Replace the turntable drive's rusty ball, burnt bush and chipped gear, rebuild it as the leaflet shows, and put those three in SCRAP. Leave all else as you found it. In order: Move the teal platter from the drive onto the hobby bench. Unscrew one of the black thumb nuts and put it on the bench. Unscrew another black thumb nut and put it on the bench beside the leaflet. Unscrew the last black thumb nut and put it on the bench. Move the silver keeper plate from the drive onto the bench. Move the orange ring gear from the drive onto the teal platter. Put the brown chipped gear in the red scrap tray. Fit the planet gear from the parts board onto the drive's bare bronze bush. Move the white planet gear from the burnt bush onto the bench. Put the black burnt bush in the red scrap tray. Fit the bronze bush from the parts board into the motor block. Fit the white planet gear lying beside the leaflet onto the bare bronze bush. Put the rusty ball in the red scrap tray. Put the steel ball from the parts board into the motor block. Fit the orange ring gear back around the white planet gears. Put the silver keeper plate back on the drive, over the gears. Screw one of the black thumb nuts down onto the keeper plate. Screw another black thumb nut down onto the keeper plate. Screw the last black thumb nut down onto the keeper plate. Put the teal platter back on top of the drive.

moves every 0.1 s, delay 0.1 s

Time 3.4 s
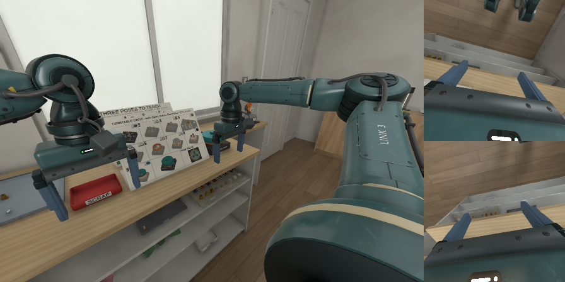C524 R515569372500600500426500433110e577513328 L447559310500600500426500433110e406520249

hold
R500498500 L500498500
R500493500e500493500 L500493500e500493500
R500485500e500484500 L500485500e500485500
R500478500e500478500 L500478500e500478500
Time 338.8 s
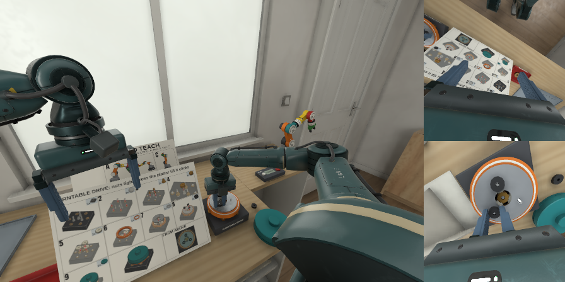C524 R508624369500600500599500517024e575554339 L447559310500600500426500433110e406520249

R500501500500558500500
R500501500500558500500
R500501500500558501500
R500501500500558500500
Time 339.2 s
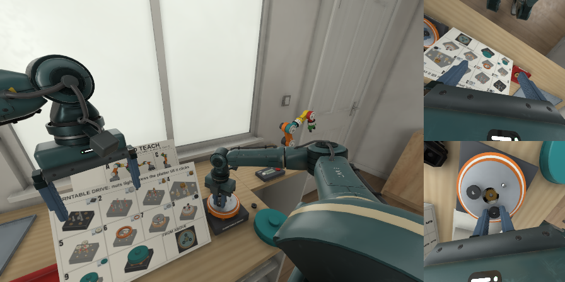C524 R508624369500600500572500431024e575554339 L447559310500600500426500433110e406520249

R500501500500557500500
R501501500500558500500
R501501500500558500500e500499500
R501501500500558500500
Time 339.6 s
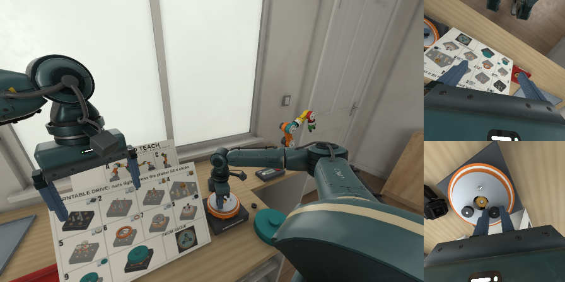C524 R508624369500600500498500400024e575554338 L448559310500600500426500433110e406520249

R501501500500558500500
R501501500500558500500
R500501500500558500500
R500501500500558500500e501498500
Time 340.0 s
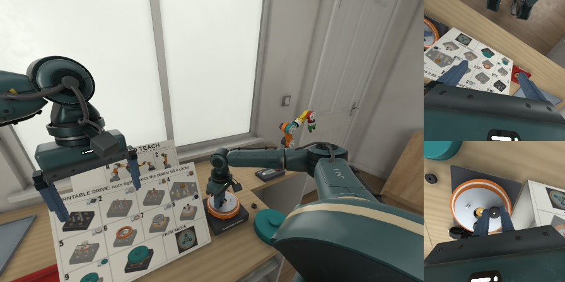C524 R508625369500600500425500434024e575555338 L448559310500600500426500433110e406521249

R500501500500558500500
R500501500500558501500
R500501499500558501500
R500501499499558501500
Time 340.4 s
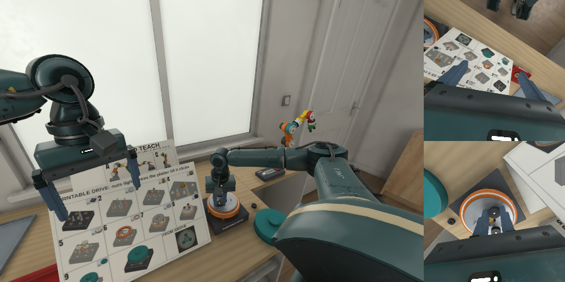C524 R508624369500600500400500501024e575554339 L447559310500600500426500433110e406520249

R500501499499558501500
R500501500500554500500e500499500
R500501500500535500500
hold
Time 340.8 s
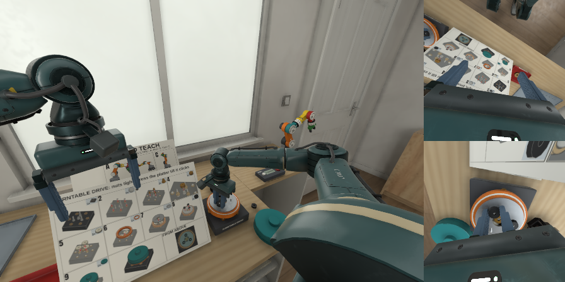C524 R508625369500600500431500573024e575555338 L448559310500600500425500433110e406520249

hold
R500501500500500500500
hold
hold
R500501500500476500512
